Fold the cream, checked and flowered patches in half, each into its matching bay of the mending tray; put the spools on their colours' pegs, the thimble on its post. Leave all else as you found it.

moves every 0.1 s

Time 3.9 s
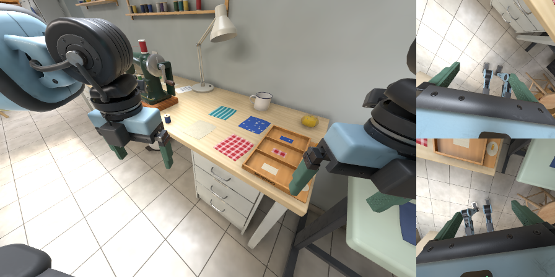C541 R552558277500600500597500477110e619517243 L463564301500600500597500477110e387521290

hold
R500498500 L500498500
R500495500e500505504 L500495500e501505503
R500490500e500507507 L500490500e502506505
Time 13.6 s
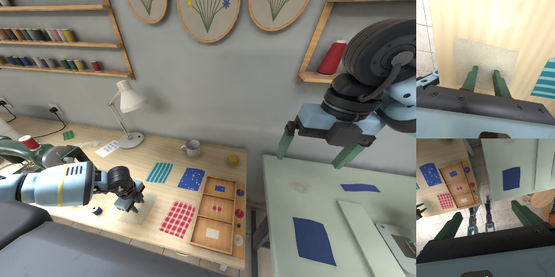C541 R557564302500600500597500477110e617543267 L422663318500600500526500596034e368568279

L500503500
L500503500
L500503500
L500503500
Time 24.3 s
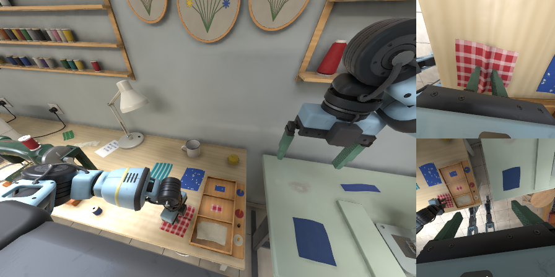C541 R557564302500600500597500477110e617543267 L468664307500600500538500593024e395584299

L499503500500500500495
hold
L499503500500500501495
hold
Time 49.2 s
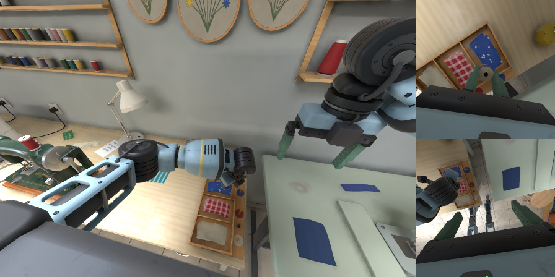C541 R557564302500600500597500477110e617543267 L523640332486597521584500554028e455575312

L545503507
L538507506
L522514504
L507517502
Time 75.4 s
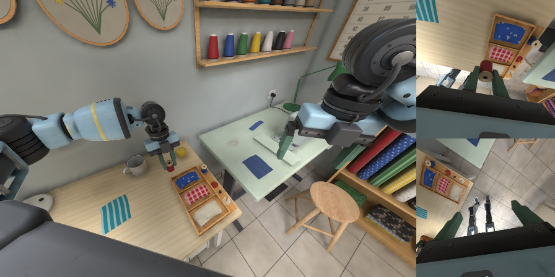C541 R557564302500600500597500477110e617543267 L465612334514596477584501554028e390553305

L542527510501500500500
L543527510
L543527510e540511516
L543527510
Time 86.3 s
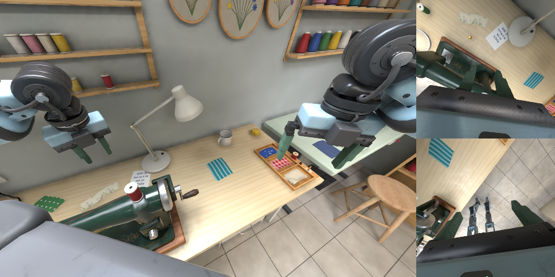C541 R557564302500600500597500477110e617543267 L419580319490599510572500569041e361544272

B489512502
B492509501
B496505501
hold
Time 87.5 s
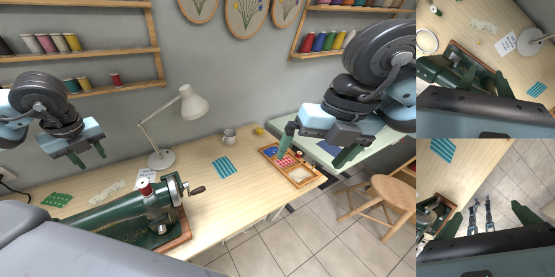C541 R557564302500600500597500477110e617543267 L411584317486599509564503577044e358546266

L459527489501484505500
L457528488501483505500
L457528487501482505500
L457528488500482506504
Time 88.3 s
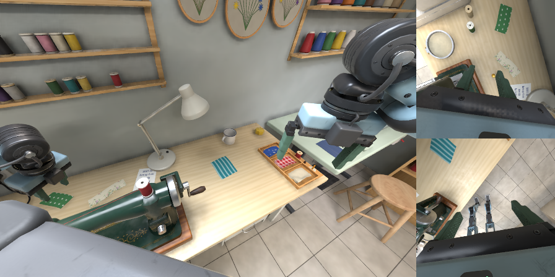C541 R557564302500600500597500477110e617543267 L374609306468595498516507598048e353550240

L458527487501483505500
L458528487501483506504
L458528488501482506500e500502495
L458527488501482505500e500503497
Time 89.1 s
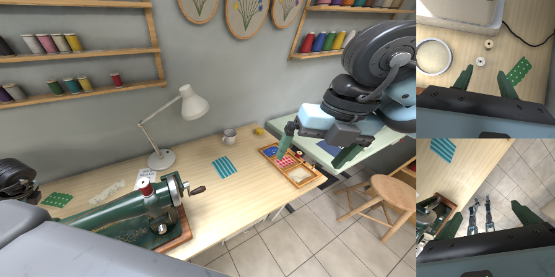C541 R557565302500600500597500477110e617544267 L337634296459589480462503592055e353551238

Re500500501 L462527488501485505500e501502515
L467527489501488504500e501502516
L477523490500493502500
L487516495501497501500
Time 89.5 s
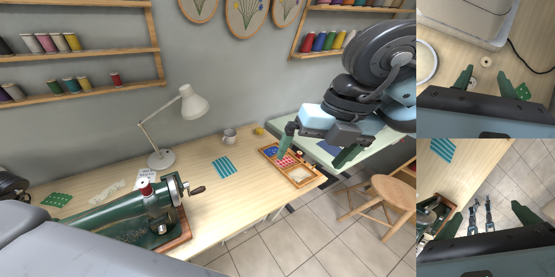C541 R557564302500600500597500477110e617543267 L322645291458587473445500584055e353552244

L494511496
hold
hold
hold
hold
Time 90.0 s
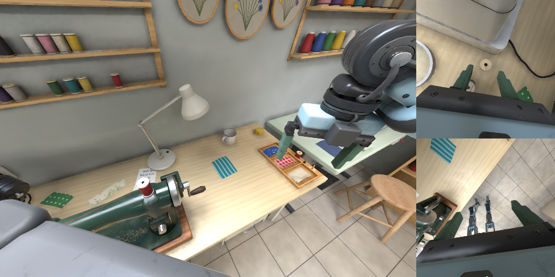C541 R557564302500600500597500477110e617543267 L321648290458586473445500583055e353552246

hold
L497506498500500500497
L494513496500500500494
L492517496
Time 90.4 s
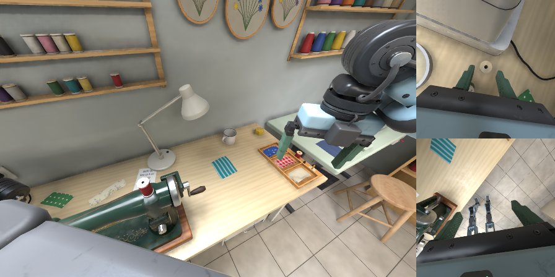C541 R557564302500600500597500477110e617543267 L319652289458587473445500583049e354553247

L492518496500500500497
L493516496
L494513497
L497507498
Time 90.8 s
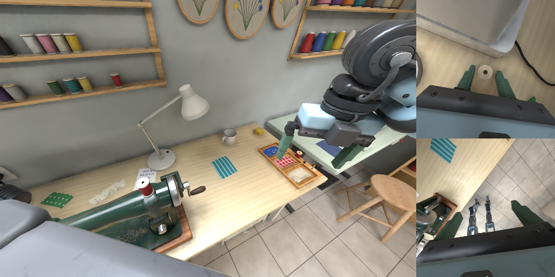C541 R557564302500600500597500477110e617543267 L316659288458586472445500583046e355554253

L499502499
hold
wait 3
L501501500
hold
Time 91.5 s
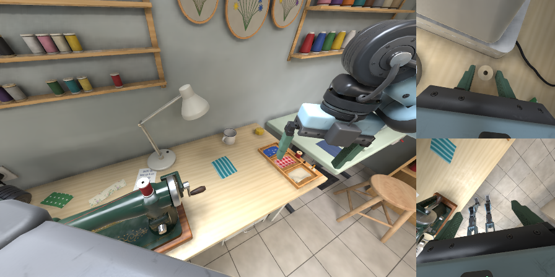C541 R557564302500600500597500477110e617543267 L316659288458587472445500583046e355554253

hold
hold
L500500500500500500495
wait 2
L500500500500500500495
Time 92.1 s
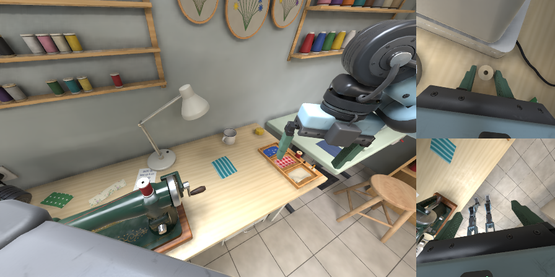C541 R557564302500600500597500477110e617543267 L316659288458587472445500583041e355554253

hold
L500500500500500500495
hold
L500500500500500500495
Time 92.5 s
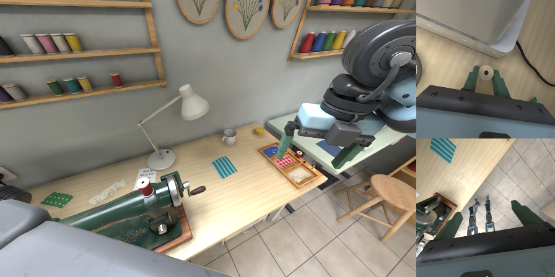C541 R557564302500600500597500477110e617543267 L316659288458587472445500583031e355554253

hold
hold
L500500500500500500495
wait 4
L499499500
hold
hold
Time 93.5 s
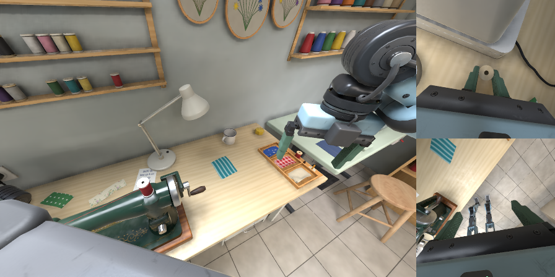C541 R557564302500600500597500477110e617543267 L316659288458587472445500583029e355554253

hold
L503490501
L505479502
L506470503
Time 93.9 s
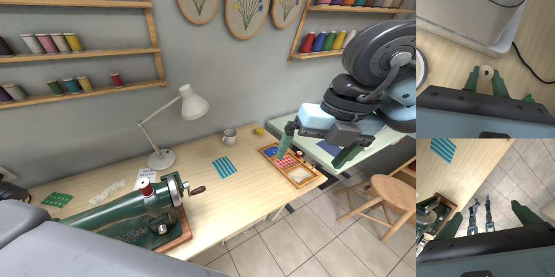C541 R557564302500600500597500477110e617543267 L318653288458587473445500583029e354553249

L509464504500501500500
L517463507500504500500
L525465509500508500500
L534470513499512500500
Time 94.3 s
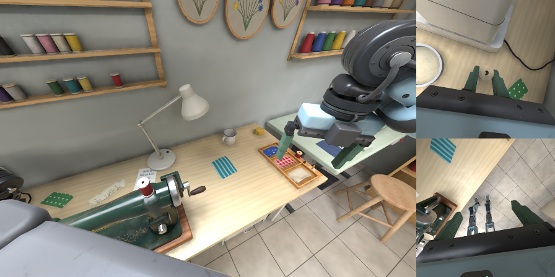C541 R557564302500600500597500477110e617543267 L326637292456587477453499588029e353550238

L541474515499515500500
L544475517499516500500
L545476517500516500500
L545476517500517500500
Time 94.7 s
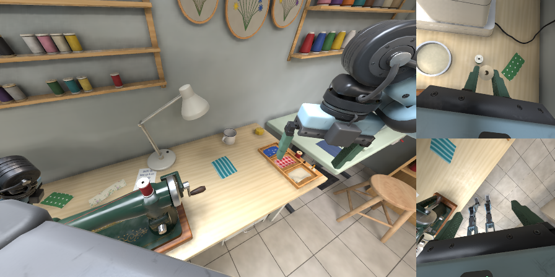C541 R557564302500600500597500477110e617543267 L346626299451586488476499597029e353548236

L544476516500517500500
L545476517499517500500e500503510
L544477517499516500500e500504514
L545476517500516499500e501503517
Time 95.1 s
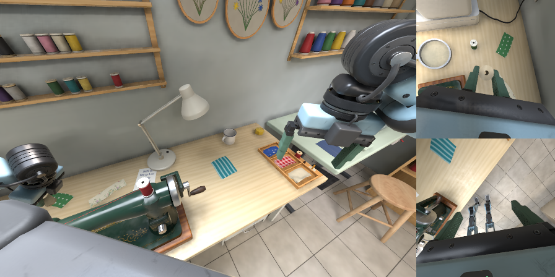C541 R557564302500600500597500477110e617543267 L365615306450586501501500600029e353549241

L545475517500516499500e502502521
L545476517500517500500
L545476517500517500500
L545476517500517500500
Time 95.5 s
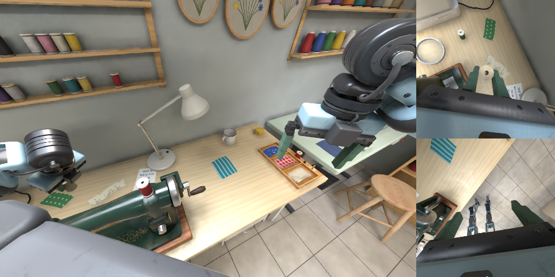C541 R557564302500600500597500477110e617543267 L385603313452586514527499596029e354549251

L546476517500517500500
L546476517499516500500
L545476516499516500500
L544476516500516500500e515492537
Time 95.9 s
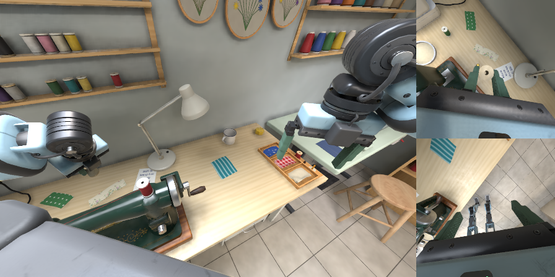C541 R557564302500600500597500477110e617543267 L406593320457586525551500586029e360549268

L540478514500514500500e517488534
L531483511500511500500
L521490508500508499500
L510495504500504499500
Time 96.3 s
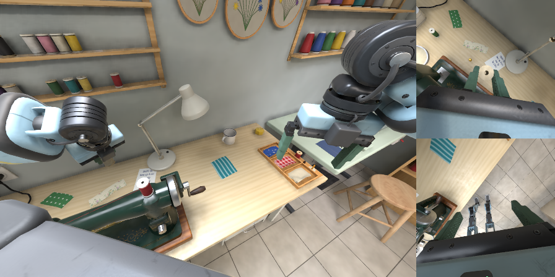C541 R557564302500600500597500477110e617543267 L418586324461587532563500577029e366545280

L503498501
hold
L500500500
hold
B502498499
B505495498
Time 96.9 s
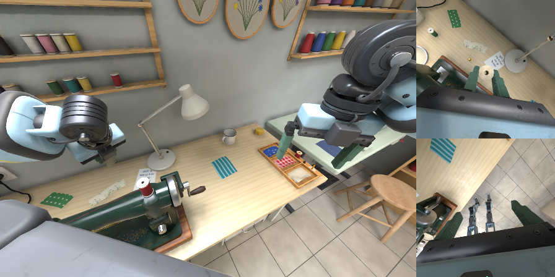C541 R557564302500600500597500477110e617543267 L418586324462587532563500577029e367545281

B508491497
B511487497
B515484495
B518481494
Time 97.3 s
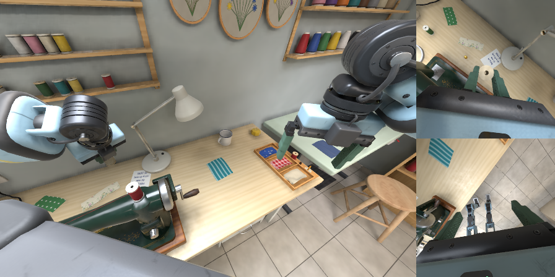C541 R557564302500600500597500477110e617543267 L418586324462587532563500577029e367545281

B520478493
B523475492
B525473491
B528470491
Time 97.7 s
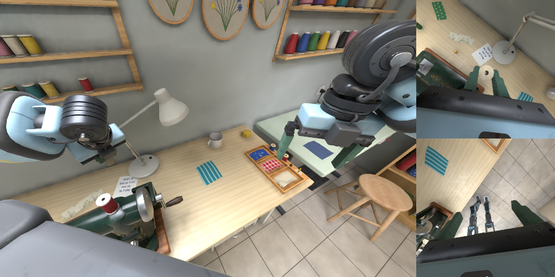C541 R557564302500600500597500477110e617543267 L418586324461587532563500577029e366545281

B530468490
B531466489
B532465489
B534463488
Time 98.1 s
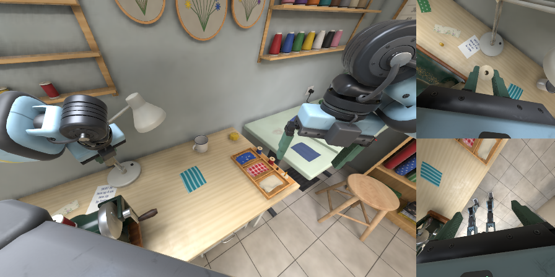C541 R557564302500600500597500477110e617543267 L418586324461587532563500577029e367545281

B534462488
B535461488
B536461488
B535462488
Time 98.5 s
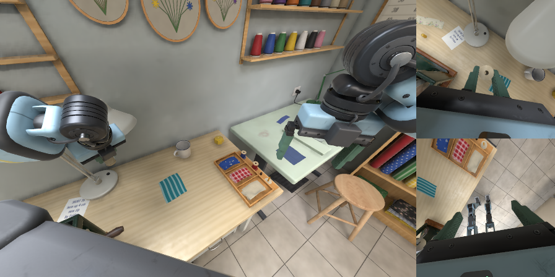C541 R557564302500600500597500477110e617543267 L418586324461587532563500577029e366545281

B535462488
B534462488
B533464488
B532465489
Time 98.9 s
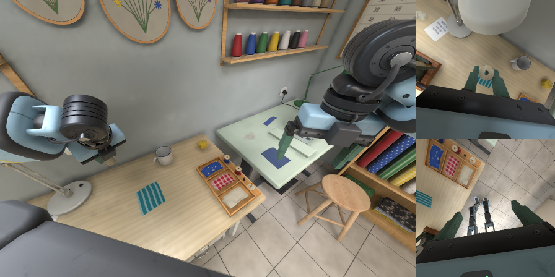C541 R557564302500600500597500477110e617543267 L418586324461587532563500577029e366545281

B531467490
B529469490
B527471490
B524473492
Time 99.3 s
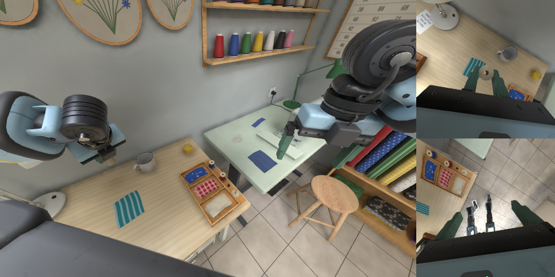C541 R557564302500600500597500477110e617543267 L418586324461587532563500577029e366545281

B521476493
B519479493
B516483494
B514486496
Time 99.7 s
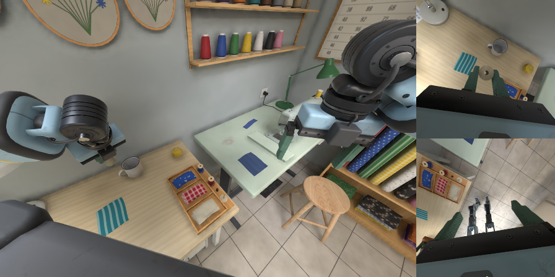C541 R557564302500600500597500477110e616543267 L418586324461587532563500577029e366545281

B510489497
B507492497
B504496498
hold
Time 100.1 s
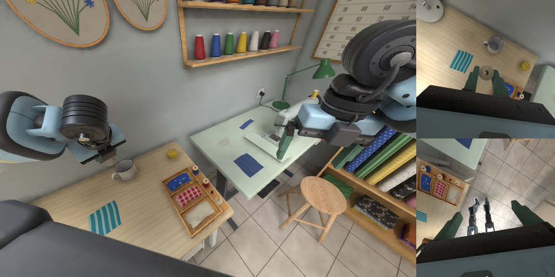C541 R557564302500600500597500477110e616543267 L418586324461587532563500577029e366545281

hold
hold
hold
hold
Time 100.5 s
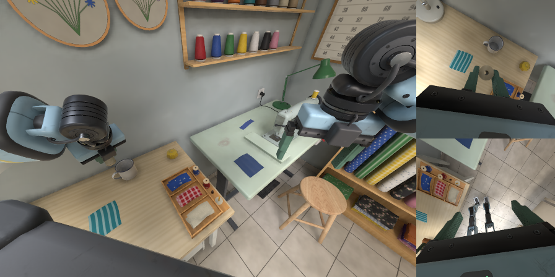C541 R557564302500600500597500477110e617543267 L418586324461587532563500577029e366545281

hold
hold
hold
L509505500
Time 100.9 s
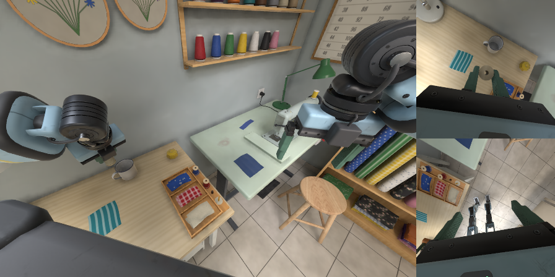C541 R557564302500600500597500477110e617543267 L418586324461587532563500577029e366545281

L520511500
L532517501
L540522501e530496535
L545526501e538488538
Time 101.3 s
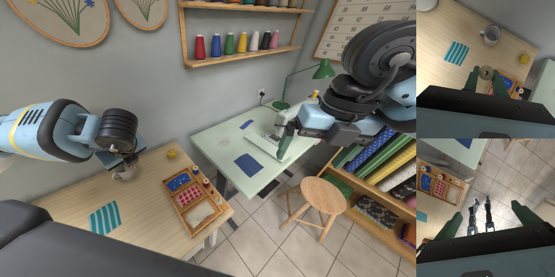C541 R557564302500600500597500477110e617543267 L433595325461586532563500578029e376545293

L547526501e545483538
L547526500e548485535
L546525500e548495530
L546526500e550506527
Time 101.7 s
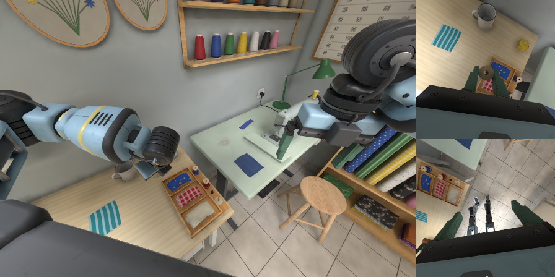C541 R557564302500600500597500477110e617543267 L454606325461586532563500578029e397540309

L546527500
L547527501
L547525501
L547526500
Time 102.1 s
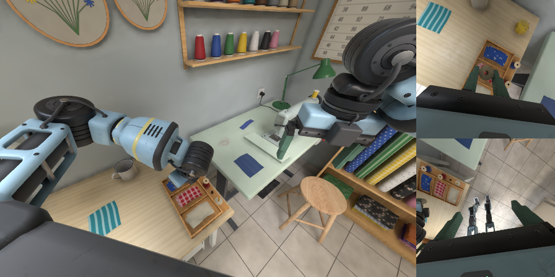C541 R557564302500600500597500477110e617543267 L474618324461587531563500578029e419547317

L547526500
L546526501
L546527501501501500500
L546526500
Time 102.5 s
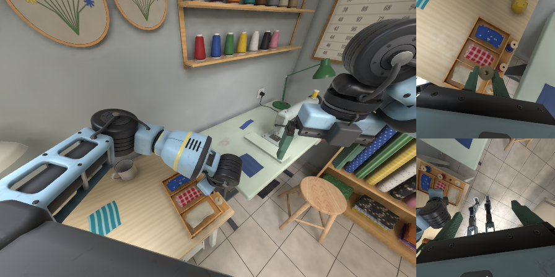C541 R557564302500600500597500477110e617543267 L495630324461586532563500577029e441556318

L546526500
L541526501
L534527501
L520525501
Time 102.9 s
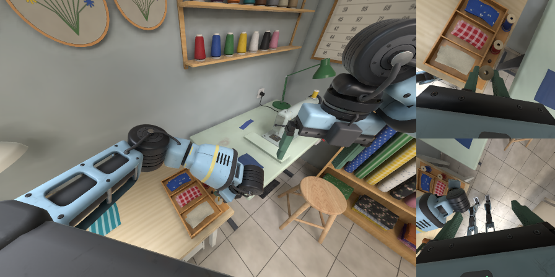C541 R557564302500600500597500477110e617543267 L512641324461586532563500577029e460565314

L506521501
L500512500
L499503500
hold
hold
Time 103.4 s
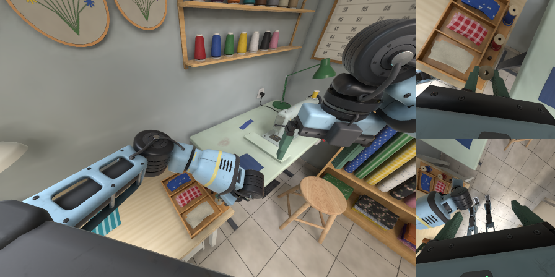C541 R557564302500600500597500477110e617543267 L512645324461586532563500577029e462568312

L499501501
L498503501
L498505501
L499506501
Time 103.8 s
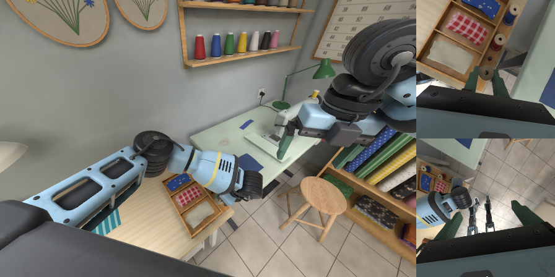C541 R557564302500600500597500477110e617543267 L512647325461586532563500577029e462569312

L499506500
L500505499
L500505500
L500505500
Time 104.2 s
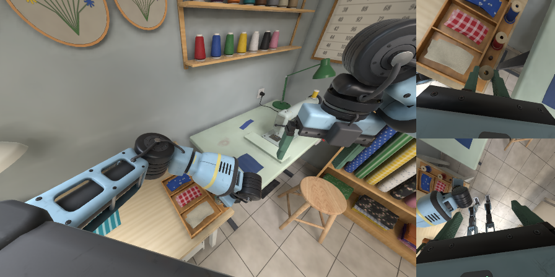C541 R557564302500600500597500477110e617543267 L512650325461586532563500577029e462570312

L500505500
L500505500
L500505500
L500506500
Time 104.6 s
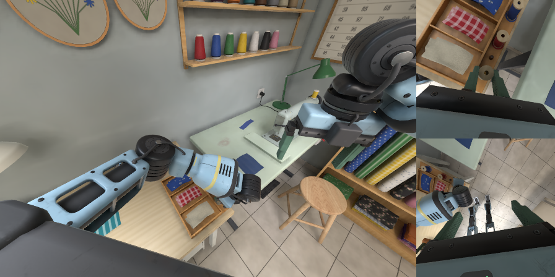C541 R557564302500600500597500477110e617543267 L512652325461586532563500577029e463571311

L500506500
L500505500
L500505500
L500505500
